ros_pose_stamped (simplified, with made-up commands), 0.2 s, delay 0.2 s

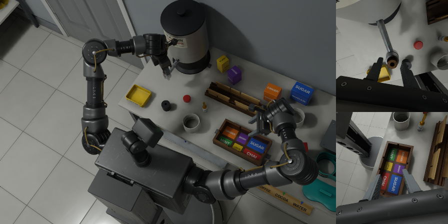R 397 -311 919, -19 50 -85, 93 36 0, 50. L 533 172 929, 0 0 -100, -62 -79 0, 44. Base. Camera -293 -564 2540, 34 34 -88, 44 -88 -17
right_pose: {position: {x: 0.3972, y: -0.3112, z: 0.9189}, orientation: {x: -0.543, y: -0.792, z: -0.156, w: 0.230}}
right_gripper: {position: 0.0504}
left_pose: {position: {x: 0.5333, y: 0.1720, z: 0.9285}, orientation: {x: -0.945, y: 0.326, z: 0.001, w: 0.001}}
left_gripper: {position: 0.0438}
base: {forward: 0.0000, left: 0.0000, turn_left: 0.000}

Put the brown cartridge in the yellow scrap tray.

right_pose: {position: {x: 0.3969, y: -0.3110, z: 0.9191}, orientation: {x: -0.544, y: -0.792, z: -0.155, w: 0.229}}
left_pose: {position: {x: 0.5336, y: 0.1708, z: 0.9229}, orientation: {x: -0.946, y: 0.325, z: 0.001, w: 0.001}}
left_gripper: {position: 0.0038}
base: {forward: 0.0002, left: 0.0000, turn_left: 0.000}
